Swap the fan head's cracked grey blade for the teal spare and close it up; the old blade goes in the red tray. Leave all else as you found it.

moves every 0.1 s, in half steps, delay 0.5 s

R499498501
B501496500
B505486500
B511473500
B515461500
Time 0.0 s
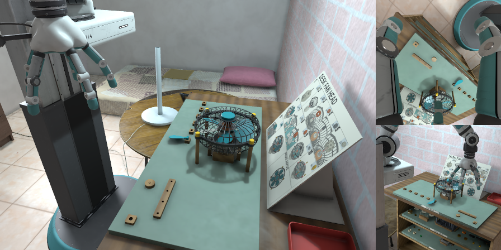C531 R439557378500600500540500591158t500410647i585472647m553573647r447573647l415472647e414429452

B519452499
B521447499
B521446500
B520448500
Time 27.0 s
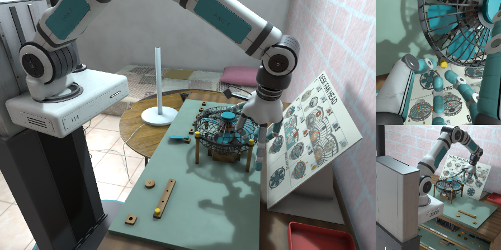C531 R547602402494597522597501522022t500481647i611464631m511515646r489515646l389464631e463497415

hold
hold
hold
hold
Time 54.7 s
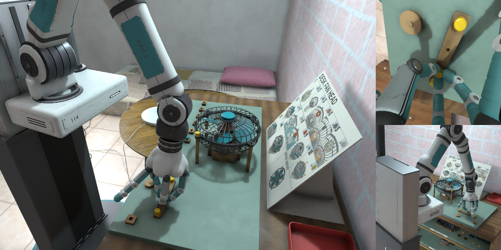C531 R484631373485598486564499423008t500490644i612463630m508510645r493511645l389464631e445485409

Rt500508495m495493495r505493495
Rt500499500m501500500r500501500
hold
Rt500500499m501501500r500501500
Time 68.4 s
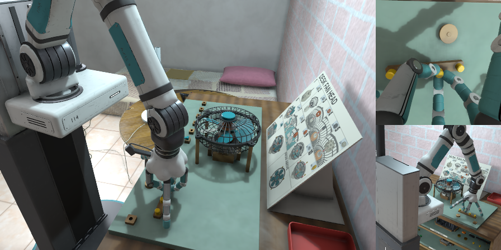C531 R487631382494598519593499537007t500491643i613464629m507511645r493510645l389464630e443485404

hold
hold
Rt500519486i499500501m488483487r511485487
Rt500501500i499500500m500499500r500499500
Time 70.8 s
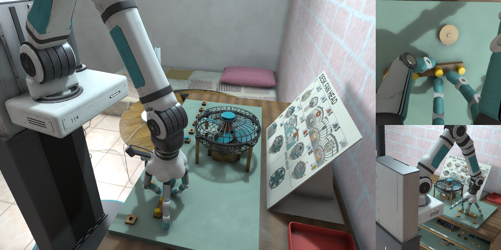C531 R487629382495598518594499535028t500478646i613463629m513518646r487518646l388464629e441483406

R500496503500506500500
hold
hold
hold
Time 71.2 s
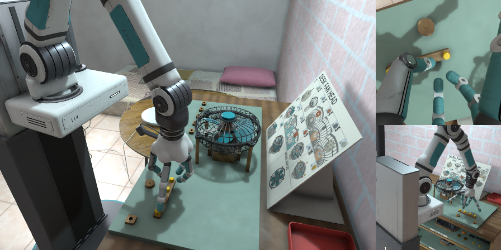C531 R492623387497600509600503505028t500478646i613463629m513518646r487518646l388464629e439480413

hold
R496498498
hold
hold
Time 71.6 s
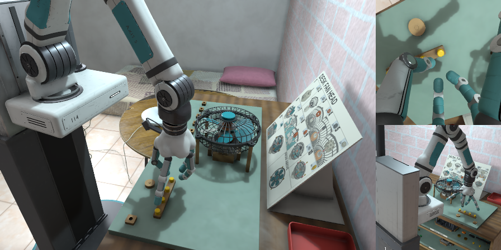C531 R492622388498600508600502500028t500478646i613463629m513518646r487518646l388464629e439480413

R497500500
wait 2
Rt500496501m502503501r498503501
Rt500480506m512516506r488516506
Rt500456506m526535506r474535506
Rt500446501m534547500r466547500
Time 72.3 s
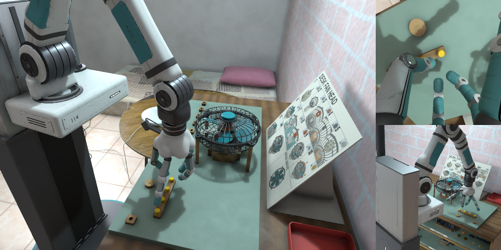C531 R492623388498600508600502500028t500478646i613463629m513518646r487518646l388464629e438480413

Rt500453494m529540494r471540494
hold
Rm508511496
hold
hold
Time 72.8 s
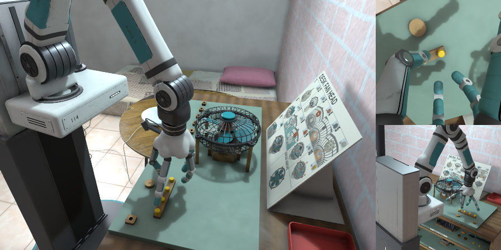C531 R492623388498600508600502500086t500447653i613463629m529540653r471540653l388464629e438480413

hold
hold
R497474500t500506500m498497500r502497500
R500446503t500510500m496494500r504494500
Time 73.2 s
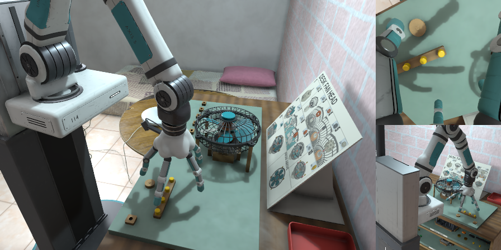C531 R492623388498600508600502500158t500411647i613463629m553572647r448572647l388464629e438480413

R508422512499502499500t500512500m494492500r506492500
R520412522497504500500t500510500m494492500r506491500
R536418537497506500500t500507500m494492500r506491500
R551434554497510500500t500505500m494492500r506491500
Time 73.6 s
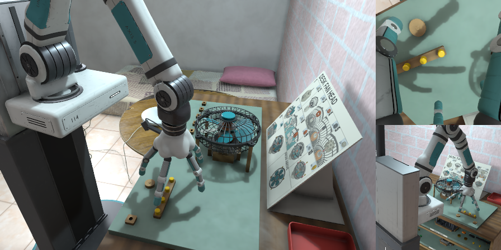C531 R492622388497600508600503500158t500410646i613463629m553573647r447572646l388464629e437479414

R562454565497512500500t500504500m494492500r507491500
R567468571497512500500t500505500m494492500r507491500
R571474573497512500500t500506500m494492500r507491500
R570476574499512499500t500507500m494491500r507491500
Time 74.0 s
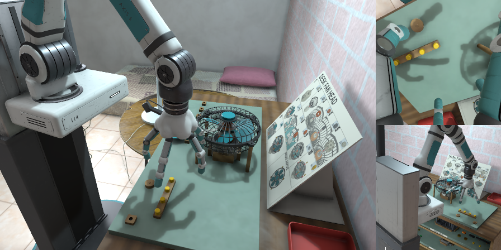C531 R495605391498600506600502498138t500425647i613463629m546563647r455562647l388464629e428474421

R568476573497512497500t500508500m494491500r507491500
R567478571497512497500t500508500m493491500r507490500
R566486570497512497500t500508500m493491500r507490500
R559498562499512499500t500508500m493491499r507490495
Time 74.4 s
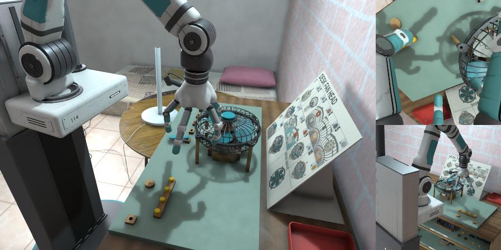C531 R510595406498600503599502489117t500431647i613463629m539554647r462551647l388464629e431474426

R536518540499508499500t500508500m493491495r507490491
R512530516t500509500m493490491r507491488
R500520503t500510499m493491489r503496495
R499506499t500511494m497496494r502497494
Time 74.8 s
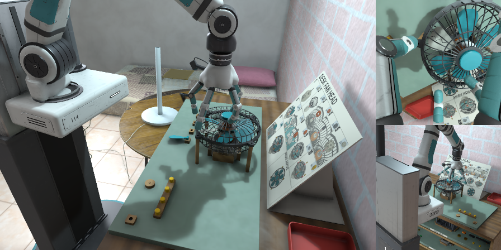C531 R526591423499600501598501479093t500440647i613463629m531543647r471541647l388464629e439477431

Rt500511491m498497495r501498497
Rt500511488m498498496
Rt500511493i499500501m498497498r502497498
Rt500499501m500500499r500500499
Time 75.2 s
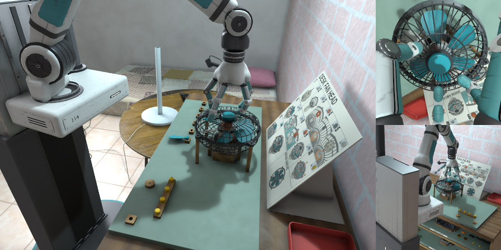C531 R533595430500600499597500474063t500452647i613463629m521529639r480528636l388464629e445480433

Rt500499500m500499499
Rt500502497m500499499r501499500
Rt500514492i498501502m493491494r507491495l501500502
Rt500501498i500500499m500501500r500500501l499500500
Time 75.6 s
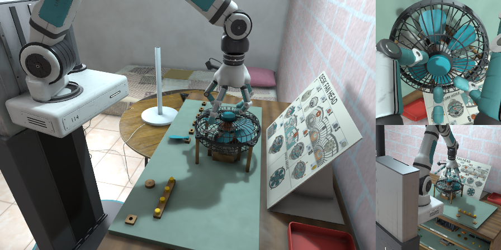C531 R533596430500600500597500475048t500467635i613463629m518526633r481525633l388464629e445481433

Rt500497500i501500499m501502501
R497510500
R497524500
R497526500r499501500
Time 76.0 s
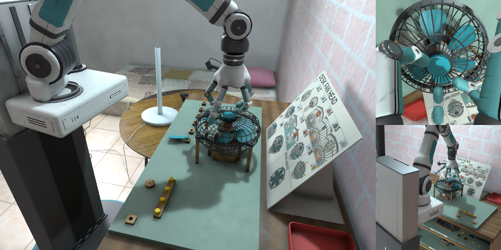C531 R533596430500600500597500475046t500468634i612463630m518525632r482525632l388464629e445481433

R497520500
R496516498
R496514498
R497508500
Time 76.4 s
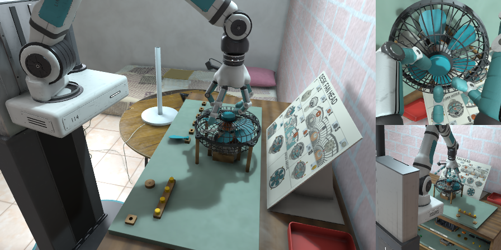C531 R533598430500600500597500475046t500469633i613463629m518525632r482525633l387464629e447481433

hold
hold
Rt500502500m499498500r502498500
Rt500504500m498496500r503496500
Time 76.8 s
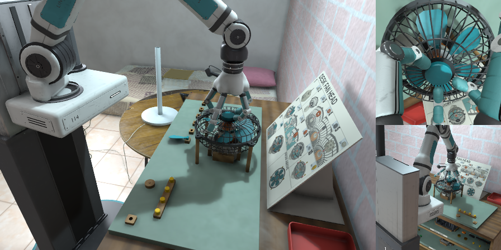C531 R533602430500600500597500475047t500468633i613463629m518525632r481525633l387464629e448482433

hold
Rm498496500r501499500
Rt500499500i499500501m499499499r501499499l501500501
Rt500503497i495501504m497496497r504496497l504501503
Rt500507495i494502505m495493495r506493495l507502506
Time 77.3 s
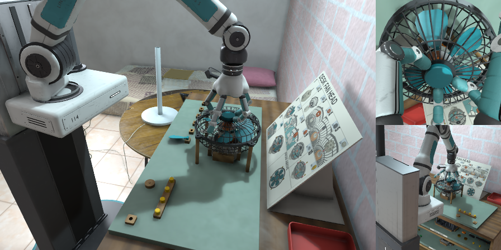C531 R533603431500600500597500475043t500470632i613463629m517524632r483524632l387464629e449483433

Rt500508496i494502505
Rt500509496i494502505m494493496r506492496l506502505
Ri494502505l506502505
Ri494502505l506502505
Ri494502504l506502504
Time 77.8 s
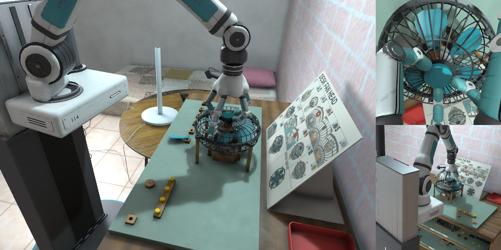C531 R533603431500600500597500475039t500471631i609464632m516522631r484522631l391465632e449483433

Ri494502504l505501503
Ri503499497r505494496l497499497
Ri503499497l497499497
Ri504499497
